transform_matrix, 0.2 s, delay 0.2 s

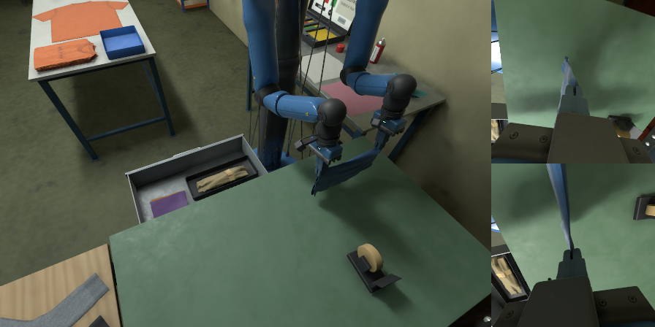R 505 -116 337, 17 3 -99, 97 17 17, 3. L 460 145 338, 17 3 -99, 97 17 17, 2. Base. Camera 914 -516 1007, -59 20 -78, 30 95 2
right matrix: -0.174 0.971 0.165 0.505 0.985 0.171 0.033 -0.116 0.003 0.168 -0.986 0.337; gripper: 0.003
left matrix: -0.176 0.970 0.167 0.460 0.984 0.174 0.028 0.145 -0.002 0.169 -0.986 0.338; gripper: 0.002
base: 0.000 0.000 0.000

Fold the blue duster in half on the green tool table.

right matrix: -0.174 0.971 0.164 0.505 0.985 0.171 0.032 -0.116 0.003 0.167 -0.986 0.337; gripper: 0.006
left matrix: -0.177 0.969 0.172 0.461 0.984 0.175 0.026 0.146 -0.005 0.174 -0.985 0.339; gripper: 0.005
